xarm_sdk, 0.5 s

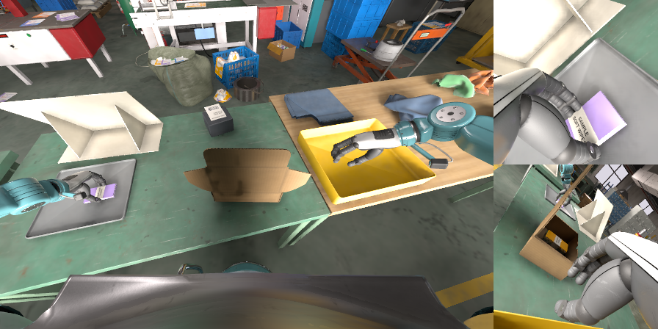R 439 -303 969, 5 26 -97, 17 95 26, 35, tips 15 22 124, 21 72 125, 4 72 125. L 409 550 819, 2 0 -100, -96 -26 -2, 50, tips 15 -11 124, 20 -76 125, 4 -76 125. Base. Head 0 54. Camera 132 -1 1378, 58 0 -81, 0 -100 0
right.set_servo_cartesian([438.9, -302.8, 968.9, 164.9, -0.1, 169.7])
right.set_gripper_position(312)
right.move_thumb(15.1, 21.7, 124.0)
right.move_index(21.3, 72.2, 125.5)
right.move_middle(4.4, 71.7, 125.5)
left.set_servo_cartesian([408.9, 550.4, 818.7, -178.9, 0.0, -74.8])
left.set_gripper_position(439)
left.move_thumb(14.5, -11.5, 124.3)
left.move_index(20.4, -75.8, 125.0)
left.move_middle(4.1, -76.4, 124.7)
base.move(0.0, 0.0, 0.0)
head.move(0.1, 54.4)

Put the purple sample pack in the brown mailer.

right.set_servo_cartesian([439.4, -302.4, 968.9, 164.9, -0.1, 169.6])
right.set_gripper_position(311)
right.move_thumb(15.3, 21.6, 124.5)
right.move_index(21.3, 71.9, 126.1)
right.move_middle(4.4, 71.8, 125.5)
left.set_servo_cartesian([410.3, 549.8, 848.9, -178.5, 0.1, -74.8])
left.set_gripper_position(320)
left.move_thumb(15.7, -24.9, 123.3)
left.move_index(21.1, -67.8, 124.2)
left.move_middle(4.0, -71.4, 124.1)
head.move(0.0, 54.4)
